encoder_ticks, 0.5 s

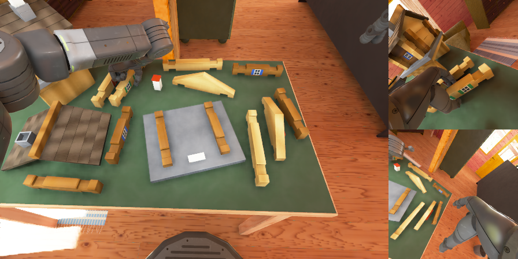R joints 141 69 -82 126 -83 98 -122, 386 -263 296, 0 0 -100, 100 0 0, 96, tips 15 -12 123, 24 105 124, 6 106 125, -10 40 67, -22 39 60. L joints 104 18 -109 66 61 -101 123, 646 231 20, 4 16 -99, -26 -95 -17, 36, tips 15 -22 124, 23 -72 125, 7 -72 125, -10 -40 66, -21 -39 60. Torso joints 171. Base. Camera 162 0 458, 55 2 -83, 2 -100 0
3647,2828,1110,3482,1106,3160,661,96,15,-12,123,24,105,124,6,106,125,-10,40,67,-22,39,60,3227,2250,805,2803,2746,903,3452,36,15,-22,124,23,-72,125,7,-72,125,-10,-40,66,-21,-39,60,171,0,0,2048

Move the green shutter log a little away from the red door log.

3647,2828,1110,3482,1106,3160,661,96,15,-12,123,23,106,124,6,106,125,-10,41,66,-22,39,60,3227,2249,805,2803,2746,902,3452,18,15,-30,124,23,-62,125,7,-63,125,-10,-40,65,-21,-39,60,171,0,0,2048
